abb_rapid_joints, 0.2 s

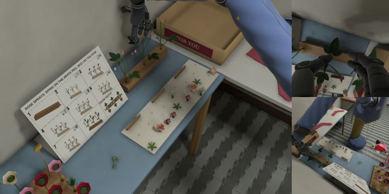R joints -26 126 -58 64 -5 56 -122, 350 -1165 179, -4 -4 -100, -70 -71 5, 44, tips 0 -34 177, 15 32 178, -15 32 178. Torso joints 622. Base. Camera 730 -60 1183, -22 -58 -78, -94 35 0
MoveAbsJ [-26.4,126.1,-58.2,63.5,-5.5,56.5,-122.2], vmax, fine, tool0;
g_MoveTo 43.8;
Set_thumb [0.0,-33.8,176.6];
Set_index [15.2,32.5,178.4];
Set_middle [-15.2,32.5,178.0];
Set_torso [622.3];
Set_base [0.0,0.0,0.0];

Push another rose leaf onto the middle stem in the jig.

MoveAbsJ [-26.5,125.9,-58.5,63.5,-5.4,56.3,-122.3], vmax, fine, tool0;
g_MoveTo 45.4;
Set_thumb [0.0,-35.5,177.3];
Set_index [15.2,32.4,178.4];
Set_middle [-15.2,31.9,177.9];
